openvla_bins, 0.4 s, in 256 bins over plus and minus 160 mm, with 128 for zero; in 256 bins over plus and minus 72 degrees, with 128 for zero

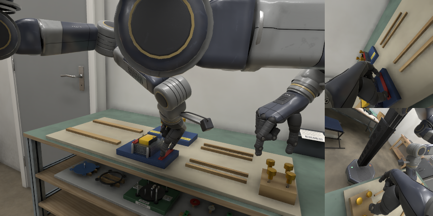R 265 99 501, -5 97 23, -98 0 -22, 46, tips 15 5 124, 15 88 125, 6 44 74, -10 40 66, -22 39 59. L 16 128 664, -35 86 37, -47 18 -86, 29, tips 17 -16 124, 16 -77 125, 6 -43 74, -10 -40 66, -21 -39 59. Base. Camera 329, 4 -97 -23

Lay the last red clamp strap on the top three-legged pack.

128 128 128 128 128 128 120 128 128 128 128 128 128 128 128 128 128 128 128 128 128 128 129 106 122 122 130 117 121 126 137 128 128 119 128 128 128 128 128 128 128 128 128 128 128 128 128
